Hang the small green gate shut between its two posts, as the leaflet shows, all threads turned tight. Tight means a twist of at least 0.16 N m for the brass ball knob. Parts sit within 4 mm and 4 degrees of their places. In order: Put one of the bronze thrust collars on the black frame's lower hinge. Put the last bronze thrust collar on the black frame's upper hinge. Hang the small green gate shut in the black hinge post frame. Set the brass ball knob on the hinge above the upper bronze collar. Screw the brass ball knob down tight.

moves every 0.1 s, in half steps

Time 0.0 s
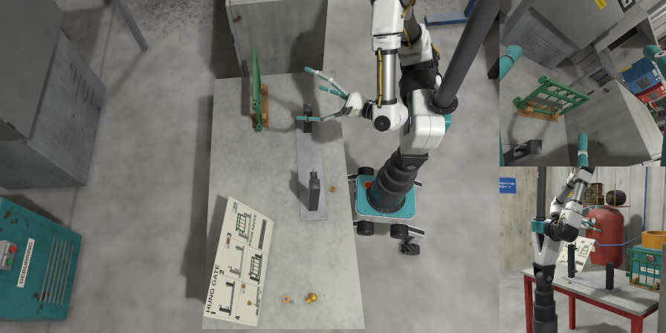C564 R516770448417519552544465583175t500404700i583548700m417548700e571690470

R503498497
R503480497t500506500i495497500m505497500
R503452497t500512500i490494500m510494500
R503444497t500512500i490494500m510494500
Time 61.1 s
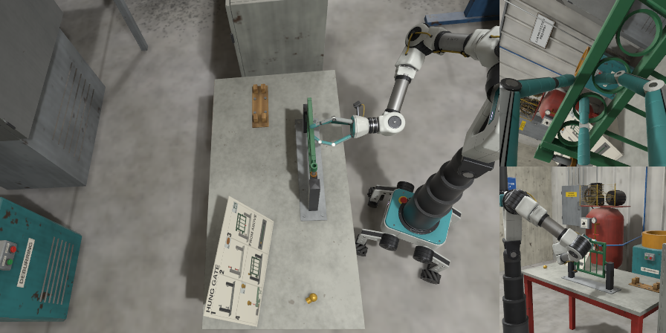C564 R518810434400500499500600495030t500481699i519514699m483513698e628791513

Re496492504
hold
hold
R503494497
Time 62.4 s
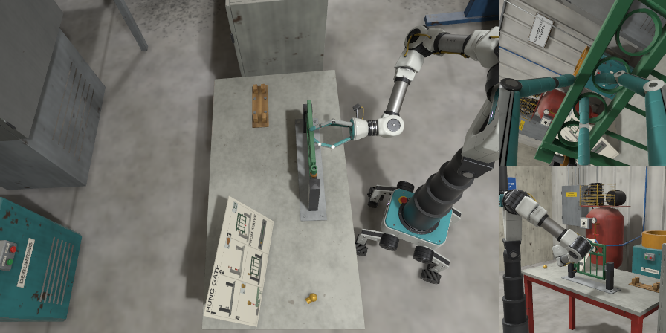C564 R518814434400500499500600495030t500481699i519514699m483513698e627792512

R503518497
R501518499
R503516497
R503512497
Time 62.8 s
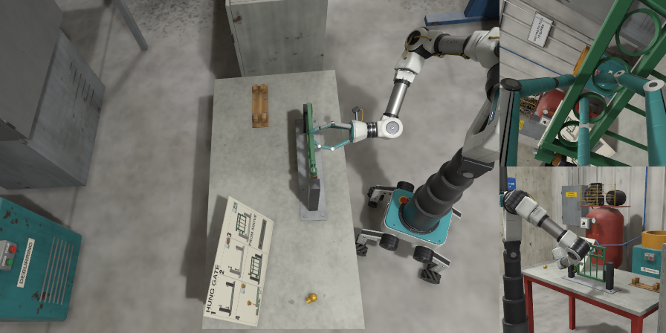C564 R518818434400500499500600495030t500481699i519514699m483513698e628794511

R503508497
hold
hold
hold
R503502497t500509498i481487493m516485493
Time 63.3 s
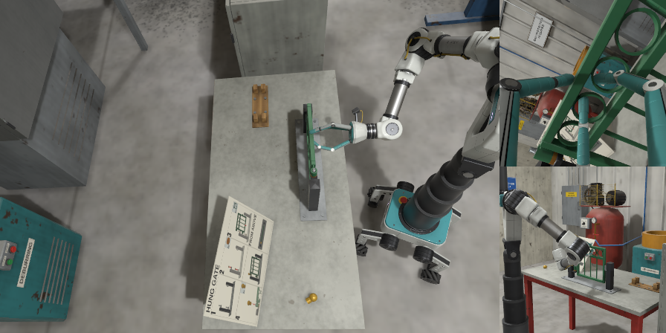C564 R518819434400500499500600495030t500480699i519513699m483511698e628794511

Rt500503499i494496498m505495498
Rt500500499i500501500m500501500
Rt500499500i501501500m499501500
R500500497t500499500i502501500m498501500
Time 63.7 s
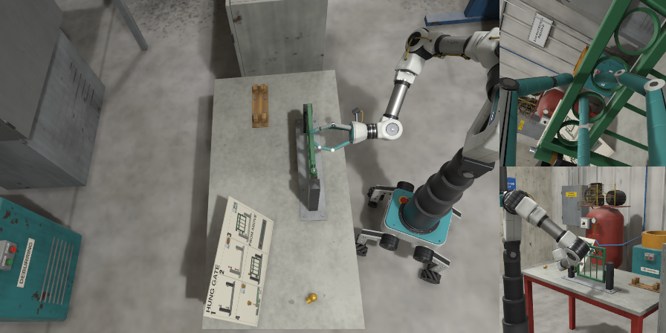C564 R518819434400500499500600494034t500478699i521514699m481513698e628794511

Rt500498500i502501500m498501500
Rt500494500i504502500m495502500
Rt500493500m495502501
Rt500495500i502500500m496501501
hold
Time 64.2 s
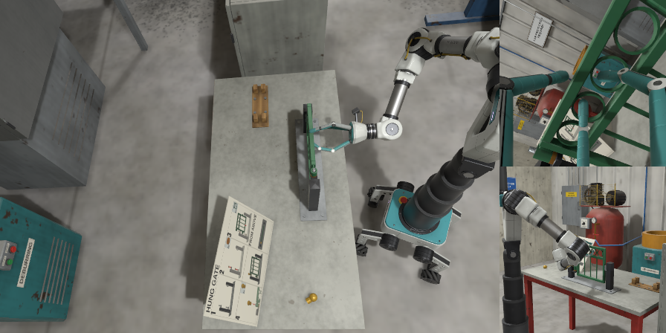C564 R518820434400500499500600494045t500470699i525515699m476515699e628794511

R506498497
R525496497m499500500e510496510
R547490498500500497500e522494518
R552466498501500487500e525482529
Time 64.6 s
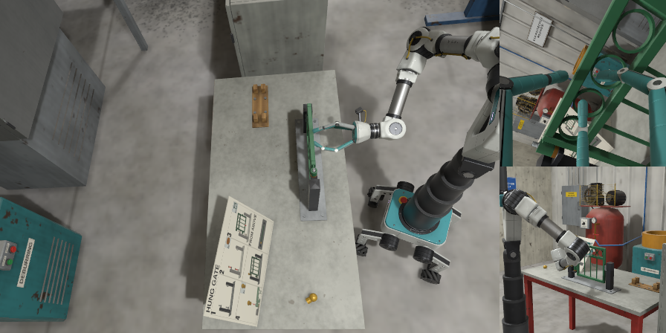C564 R523819434400501499501600494046t500470699i525515699m475515699e629794512

R545440499501500476500e519466535
R530420498501500470500
R520420497501498467500
R514444494501498476500
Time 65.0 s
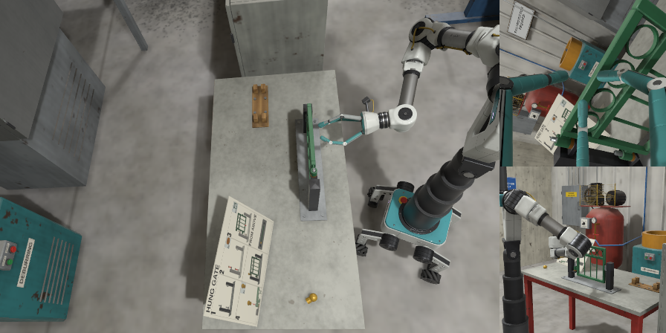C564 R528808434402518498518598495046t500470699i525515699m475515699e631788517

hold
hold
hold
hold
hold
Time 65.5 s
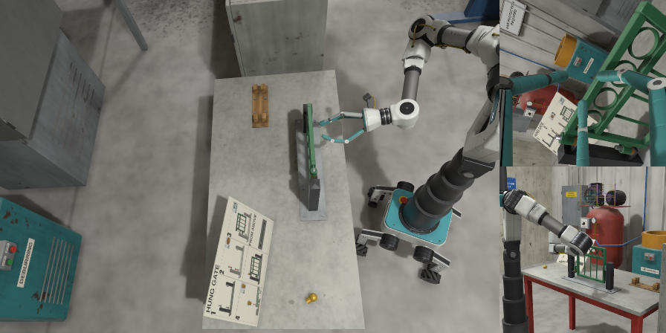C564 R528807434402521498521598495046t500470699i525515699m475515699e630786518

B497506500
B492516501
B487528503
B482539504
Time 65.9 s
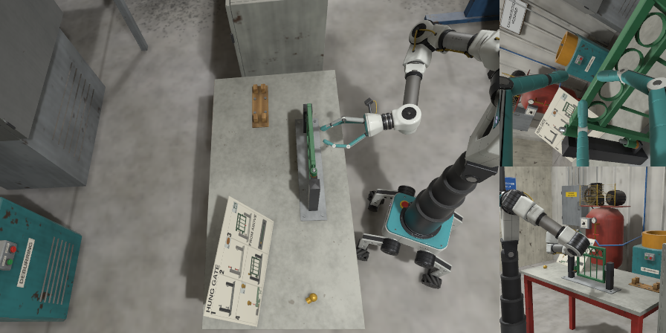C564 R529807426402521498521598495046t500470699i525515699m475515699e629786511

B477548504
B474554504
R501496493 B472557504
B471558505
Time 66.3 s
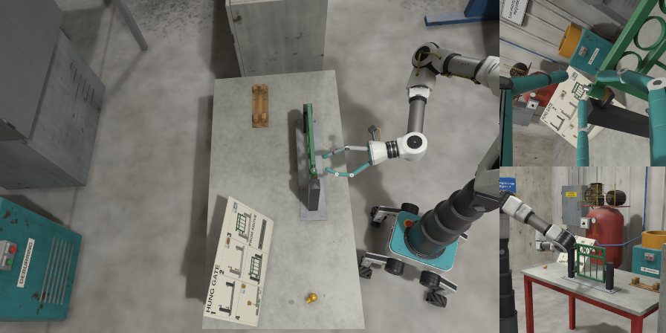C564 R529807396402521497521598496046t500470699i525515699m475515699e628787485

B471557505
B473554504
B476548504
B480540504
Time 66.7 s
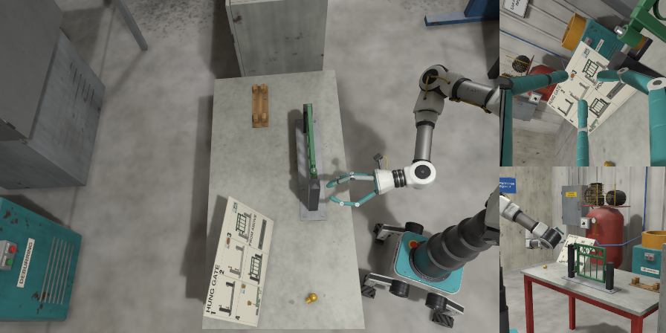C564 R530806370402521496521598496046t500470699i525515699m475515699e629786460

B485531503
B491520501
hold
hold
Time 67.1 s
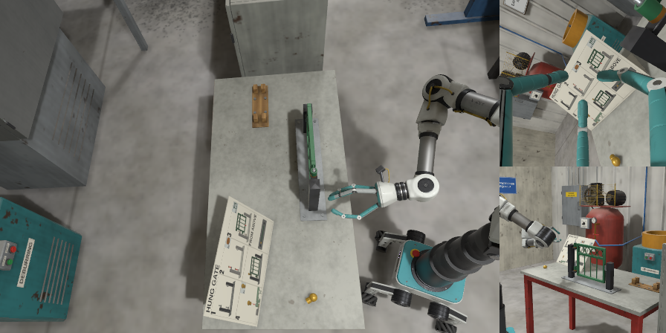C564 R531806361402521495521598496046t500470699i525515699m475515699e630786451

hold
hold
hold
hold
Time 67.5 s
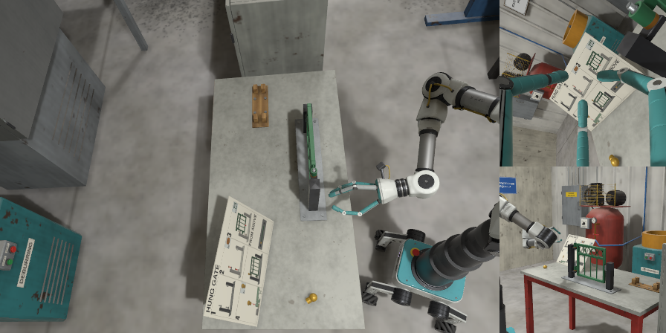C564 R531806364402521495521598495046t500470699i525515699m475515699e630786451

hold
hold
hold
hold
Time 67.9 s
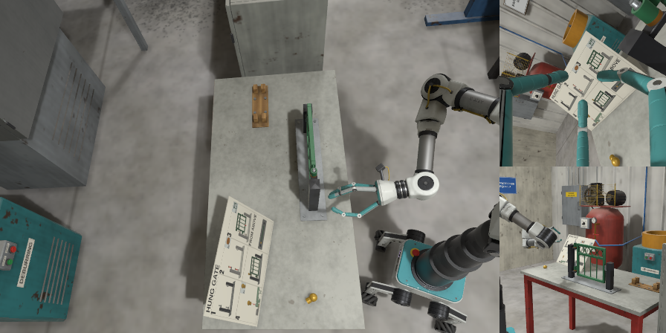C564 R531806363402521495521598496046t500470699i525515699m475515699e629786450

R498528467504490493500t500502500i499499500m501499500
R496558438507478484500t500505499i494496499m506496499
R494584414508470480500t500501500i499499500m501499500
R494594408508468477500t500506499i492495498m508496498
